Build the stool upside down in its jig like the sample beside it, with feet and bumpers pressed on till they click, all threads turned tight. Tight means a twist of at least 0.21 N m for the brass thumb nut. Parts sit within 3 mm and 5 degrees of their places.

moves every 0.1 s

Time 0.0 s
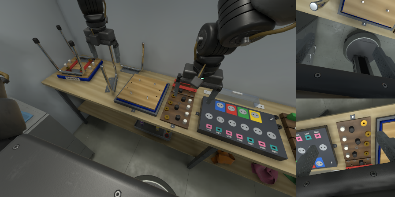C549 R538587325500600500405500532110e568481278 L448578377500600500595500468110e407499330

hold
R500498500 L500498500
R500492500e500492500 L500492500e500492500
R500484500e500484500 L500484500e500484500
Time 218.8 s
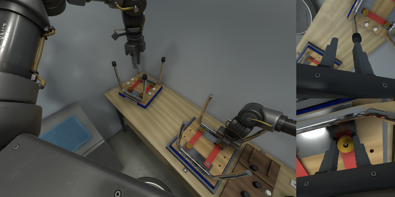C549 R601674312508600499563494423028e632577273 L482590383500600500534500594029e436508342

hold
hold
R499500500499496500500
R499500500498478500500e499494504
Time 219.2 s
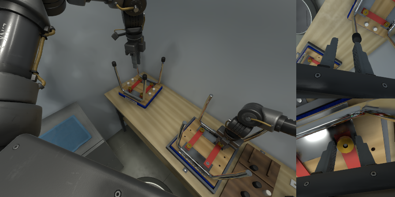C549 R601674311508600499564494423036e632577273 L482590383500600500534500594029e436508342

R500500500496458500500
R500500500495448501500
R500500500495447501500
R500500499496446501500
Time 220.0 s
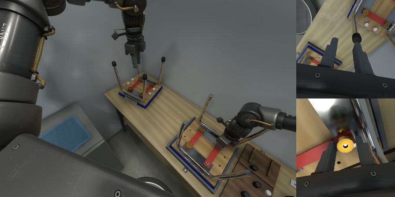C549 R601674311509600499582493556034e631570277 L482590383500600500534500594029e436508341

R500500500499488500500
hold
hold
R500500500500500500494
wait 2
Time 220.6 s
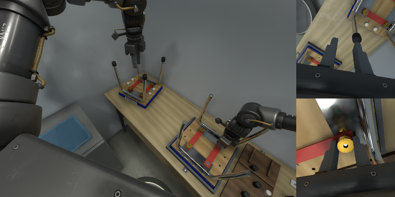C549 R601674311509600499580494560027e630569278 L482590383500600500534500594029e436508341

R500500500502522500500
R500500500504544499500
R500500500505554499500
R500500500505554498500e502508495
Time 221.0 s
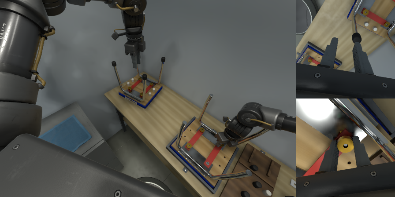C549 R601674311508600498599493515027e631572276 L482590383500600500534500594029e436508341

R500500500505554498500
R500500500505554498500
R500500500505555498500
R500500500504550498510e500506498
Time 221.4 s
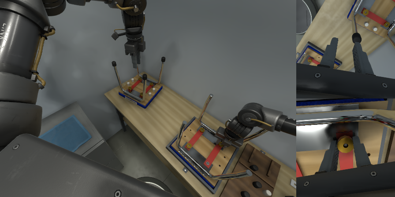C549 R601674311508600499574493433027e632576274 L482590383500600500534500594029e436508341

R501500500503533499508
hold
hold
R499500500499496500500
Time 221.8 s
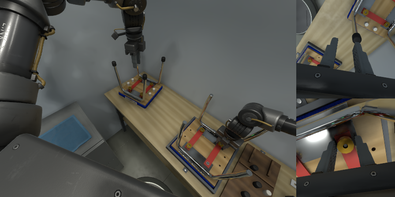C549 R601674312508600499560494420035e632577273 L482590383500600500534500594029e436508341

R499500500498479500500
R500500500496459500500
R500500499496448500500
R500499500496446501500e499489505
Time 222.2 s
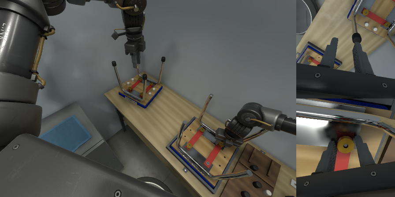C549 R601674311509600499594491467035e631575275 L482590383500600500534500594029e436508341

R500500499495445501500
R500499500495446501500
R500500500495446501500
R500499500496450501485
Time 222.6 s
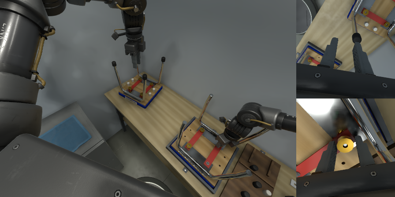C549 R601674311509600499590493544035e631571277 L482590383500600500534500594029e436508341

R499500500498468500500
R500500500499488500500
R500500500
hold
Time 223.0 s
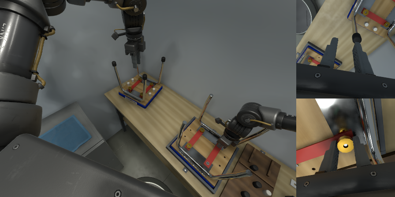C549 R601674311508600499580494560027e630570277 L482590383500600500534500594029e436508341

hold
R500500500502522500491
R500500500504543499500e501506497
R500500500505553499500
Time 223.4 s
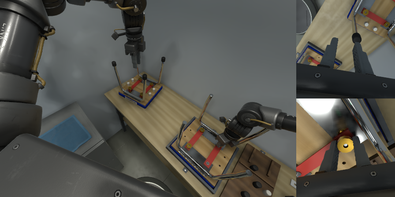C549 R601674311507600498596493525027e631571277 L482590383500600500534500594029e436508341

R500500500506554498500
R500500500505555498500
R500500500505555498500
R500500500505556498500e500508497
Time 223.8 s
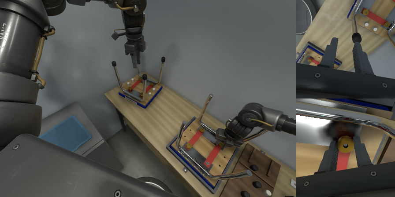C549 R601674311507600499587493451029e632575274 L482590383500600500534500594029e436508341

R500500500504553498490
R501500500502535498500
hold
hold
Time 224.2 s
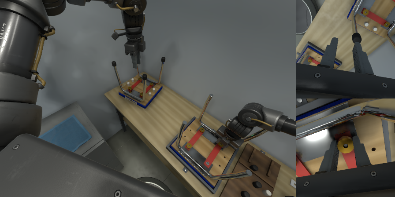C549 R601674312508600499561495421027e632577273 L482590383500600500534500594029e436508341

R500500499
R500500499500500499492
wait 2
R500500499499500499510
R500500499499500499509
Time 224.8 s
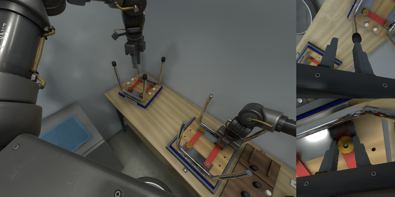C549 R601674312508600499561495421027e632577273 L482590383500600500534500594029e436508341

hold
hold
R500500501500500500500
hold
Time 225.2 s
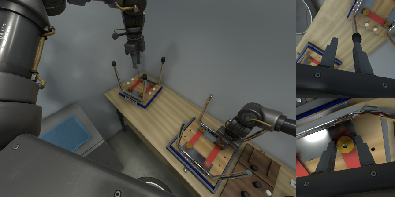C549 R601674311509600499561494421036e632577273 L482590383500600500534500594029e436508341

R500500500
hold
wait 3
R499492500
R498484499500499500500e503483503
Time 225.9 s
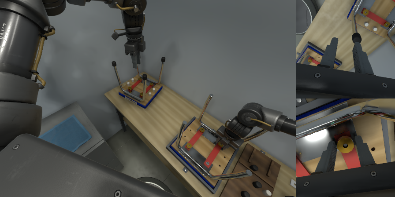C549 R601673311509600499561494421036e632577273 L482590383500600500534500594029e436508341

R496482496500494501500e504478503
R495485491499487501504e505484499
R494494483498478502500e507493493
R493503478498471503500e508499490
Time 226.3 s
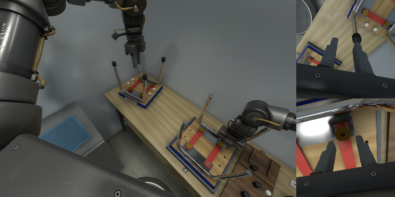C549 R599667308507600499574494433040e634570273 L482590383500600500534500594029e436508341

R493509473498468504500e510502486
R494509470499469504500
R498507464500474503500
R501505457500480502500
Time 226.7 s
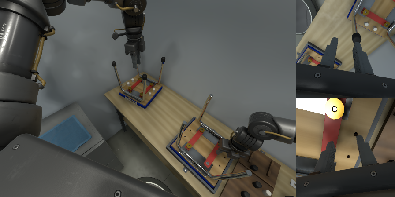C549 R597671295503600500596498471040e639571266 L482590383500600500534500594029e436508341

R505503450500485501500
R508501446500489501500
R509500444500491501500
R508500445499492501500
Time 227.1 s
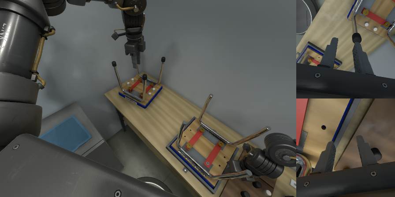C549 R599671274501600500599499489040e647572249 L482590383500600500534500594029e436508342

R500500447499493501500e513500462
R490500451500494501500e507503472
R479501459e500510490
R473504467e495517505
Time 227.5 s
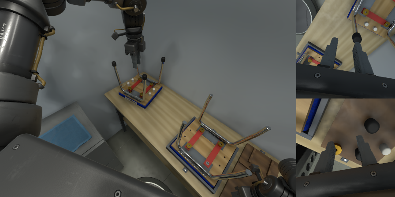C549 R596672253500600501600500497040e650574238 L482590383500600500534500594029e436508342

R477507477
R484508486
R492505493
hold
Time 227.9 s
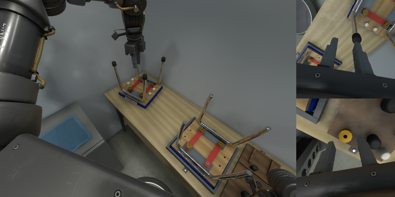C549 R589674246500600500600500497040e647581241 L482590383500600500534500594029e436508341

hold
hold
hold
hold
R500506500500499500500
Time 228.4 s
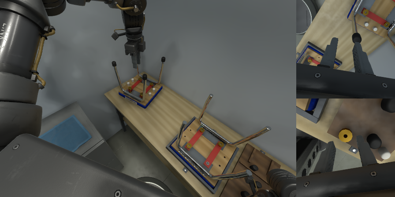C549 R589674246500600500600500497040e647581241 L482590383500600500534500594029e436508341

R500512500
R500517500
R500519501
R500517500
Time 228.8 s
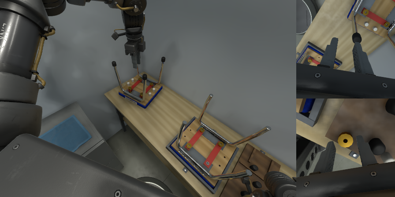C549 R589681246500600500600500498040e647584239 L482590383500600500534500594029e436508342

R500513500
R500507500
hold
hold
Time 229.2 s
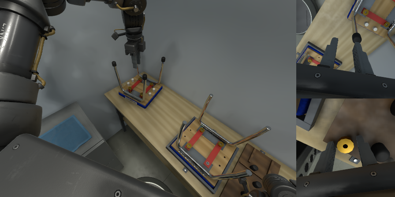C549 R589684246500600500600500498040e646586237 L482590383500600500534500594029e436508342

R500500500500500500484
hold
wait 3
R500499500500500500493
R500499500500500500504
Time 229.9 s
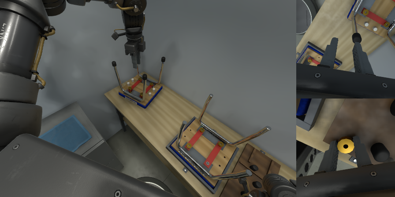C549 R589684246500600500600500498029e646586237 L482590383500600500534500594029e436508342

hold
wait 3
R499492500
R500484501500499500500
R505479507500495500500
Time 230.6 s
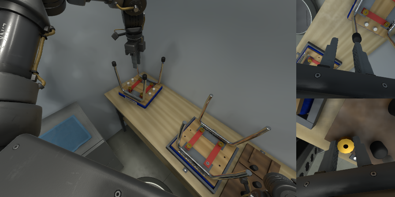C549 R589681247500600500600500498029e647585238 L482590383500600500534500594029e436508342

R510478514499490500500
R518480526499482500500
R524485535500475500500e506474505
R524488542500473500500
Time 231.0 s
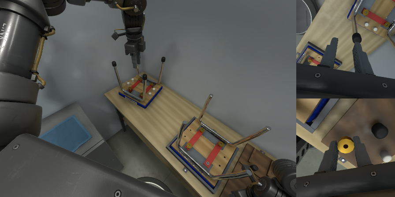C549 R596673256500600500598500522029e649575240 L482590383500600500534500594029e436508342

R519488544500475500500
R507486546500479500500
R494485546500484500500
R483483546500489499500
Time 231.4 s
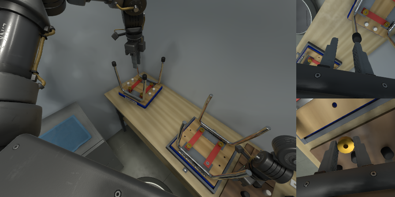C549 R599668275499600499586501551029e647570250 L482590383500600500534500594029e435508342

R477482545501490499500
R472483535500490500500
R468485525500488500500e479492539
R464488509500486500500e476494537
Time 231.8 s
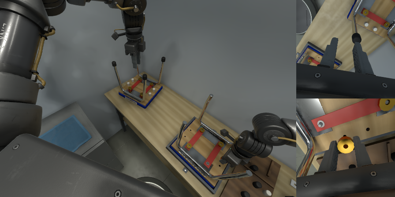C549 R588661290500600500577500564029e638566268 L482590383500600500534500594029e436508341

R463493496500485500500e478499531
R471498491500488500500e481497525
R480502492500492501500e485495518
R490502496e491495510
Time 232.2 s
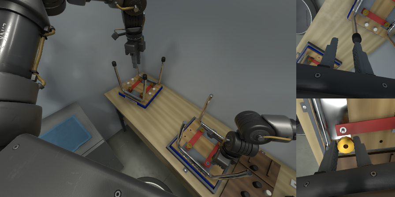C549 R576659288500600500565500576029e630565279 L482590383500600500534500594029e436508341

Re497498503
R500500500500500500500
hold
hold
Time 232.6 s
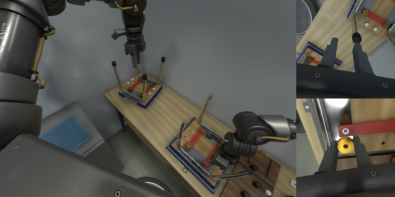C549 R575660288500600500564500577029e629564280 L482590383500600500534500594029e436508341

hold
R500507499
R500514499
R500519499
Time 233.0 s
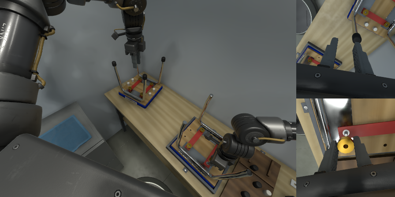C549 R575663288500600500564500577029e629566280 L482590383500600500534500594029e436508341

R500521500
R500520500
R500516500
R500512500
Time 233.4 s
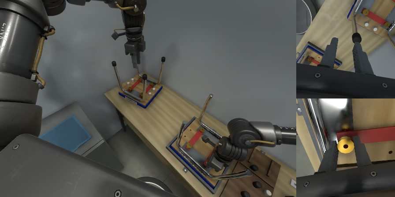C549 R575671288500600500564500577029e628573279 L482590383500600500534500594029e436508341

R500508500
R500504499
hold
hold
R500501500500509500500
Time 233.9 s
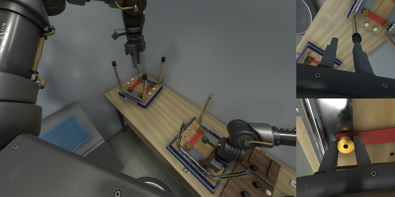C549 R575673288500600500564500577029e628574278 L482590383500600500534500594029e436508341

R500501500500521500500
R500500500498537499500
R500500499496551499500
R500500499495557498500e496501503
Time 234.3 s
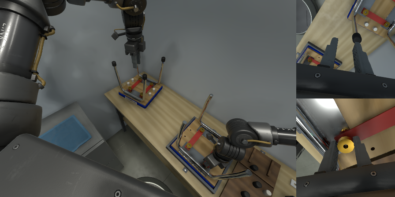C549 R575673288500600498588501547029e628576278 L482590383500600500534500594029e436508342

R499500499495558497500
R499500499496559496500
R499500499498559495500
R499500499500559494500
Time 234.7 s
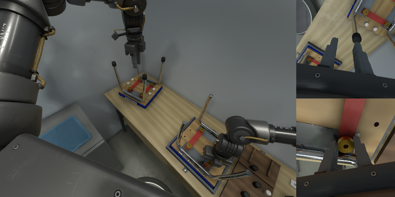C549 R575673287500600492589497455029e627577278 L482590383500600500534500594029e435508341

R499500499500559494500e498501502
R499499499499558494500e496494507
R499499499499559495500e497493506
R499499499499559495500
